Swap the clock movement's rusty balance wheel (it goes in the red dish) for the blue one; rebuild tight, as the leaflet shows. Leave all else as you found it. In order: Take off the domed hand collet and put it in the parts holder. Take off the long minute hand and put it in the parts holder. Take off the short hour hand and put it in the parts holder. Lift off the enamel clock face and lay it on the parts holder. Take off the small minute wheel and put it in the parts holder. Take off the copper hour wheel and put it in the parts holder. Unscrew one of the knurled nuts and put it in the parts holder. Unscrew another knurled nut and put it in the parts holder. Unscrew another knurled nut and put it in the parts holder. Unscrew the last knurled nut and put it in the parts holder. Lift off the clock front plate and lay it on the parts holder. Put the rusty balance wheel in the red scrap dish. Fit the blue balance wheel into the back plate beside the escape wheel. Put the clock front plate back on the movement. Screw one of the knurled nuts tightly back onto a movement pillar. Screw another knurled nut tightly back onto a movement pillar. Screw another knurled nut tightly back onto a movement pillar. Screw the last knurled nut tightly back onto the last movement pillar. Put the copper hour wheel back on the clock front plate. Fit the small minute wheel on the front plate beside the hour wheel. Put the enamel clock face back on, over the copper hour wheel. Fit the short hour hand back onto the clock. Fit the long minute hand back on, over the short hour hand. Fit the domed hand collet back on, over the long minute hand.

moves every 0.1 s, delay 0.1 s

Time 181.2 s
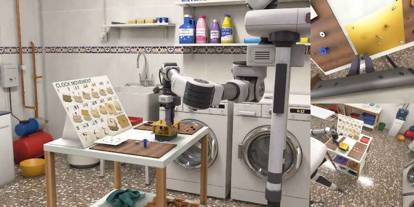C509 R518584622500600500544500590015e538538535

R501500500500441500500
R500500500500440500500
R500500500500439500500
R500500500500439500500
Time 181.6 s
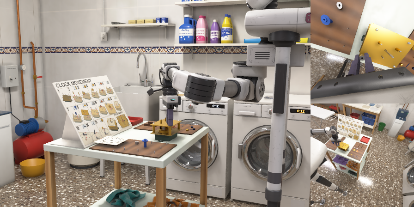C509 R518584622500600501462499593015e539532535

R500500500500439500500
R500500500500439500500
R500499500500440500500
R500499500500440500500
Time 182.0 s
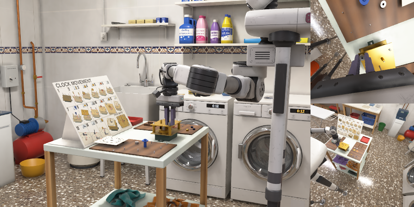C509 R518584622500600501405500532015e541525535

R500499500500439500500
R500499500500439500500
R500499500500439500500
R500499500500440500500
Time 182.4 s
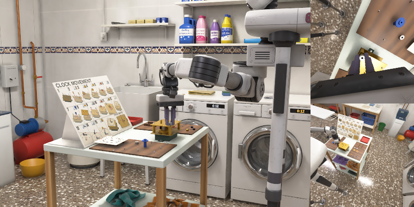C509 R518584622500600501420500440015e543517535

R500499500500440500500e504486502
R500499500500439500500e501497501
R500499500500439500500
R500499500500439500500e499501500
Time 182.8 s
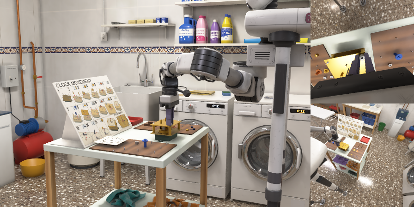C509 R518584622500600501482501402015e544513536

R500499500500439500500e499500500
R500500500500440500500e498505499
R500500500500440500500e500501500
R500499500500439500500
